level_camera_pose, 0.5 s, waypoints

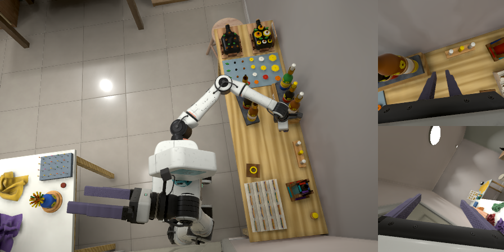R -330 671 62, -97 -24 8, -20 91 36, 128. L 386 1531 519, 29 96 -2, -6 0 -100, 29. Base. Camera 1694, -10 94 33, 99 10 0
R418668265403476508480591536128 L597883380529596498494500400029 B500500500

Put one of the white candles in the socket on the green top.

L620903363544589511524500403029
